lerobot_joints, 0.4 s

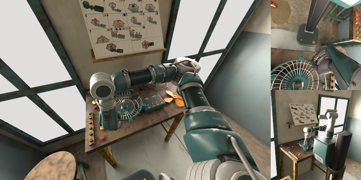R joints 94 32 -87 124 104 -91 -60, 319 -33 101, 45 -26 -86, -77 38 -52, 1, tips 16 39 124, 25 54 125, 7 54 125, -10 43 56, -22 42 51. Torso joints 562. Base. Head -21 43. Camera 70 -32 498, 71 -26 -66, -36 -93 -2
{"j1.pos": 93.9, "j2.pos": 32.0, "j3.pos": -86.6, "j4.pos": 123.5, "j5.pos": 104.1, "j6.pos": -91.1, "j7.pos": -60.4, "grip.pos": 1, "thumb_x.pos": 16.1, "thumb_y.pos": 38.5, "thumb_z.pos": 123.8, "index_x.pos": 25.5, "index_y.pos": 54.4, "index_z.pos": 125.1, "middle_x.pos": 7.1, "middle_y.pos": 54.4, "middle_z.pos": 124.8, "ring_x.pos": -10.0, "ring_y.pos": 43.1, "ring_z.pos": 56.2, "little_x.pos": -21.9, "little_y.pos": 41.5, "little_z.pos": 50.6, "t1.pos": 561.7, "forward.pos": 0.0, "left.pos": 0.0, "turn_left.pos": 0.0, "pan.pos": -20.8, "tilt.pos": 43.5}

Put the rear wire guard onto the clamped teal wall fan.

{"j1.pos": 96.7, "j2.pos": 30.6, "j3.pos": -82.7, "j4.pos": 122.6, "j5.pos": 108.7, "j6.pos": -92.5, "j7.pos": -57.0, "grip.pos": 3, "thumb_x.pos": 15.7, "thumb_y.pos": 37.6, "thumb_z.pos": 123.3, "index_x.pos": 24.1, "index_y.pos": 56.4, "index_z.pos": 125.2, "middle_x.pos": 6.6, "middle_y.pos": 55.9, "middle_z.pos": 125.0, "ring_x.pos": -10.1, "ring_y.pos": 43.3, "ring_z.pos": 56.1, "little_x.pos": -21.2, "little_y.pos": 40.7, "little_z.pos": 51.3, "t1.pos": 561.7, "forward.pos": 0.0, "left.pos": -0.1, "turn_left.pos": 0.0, "pan.pos": -20.8, "tilt.pos": 43.5}
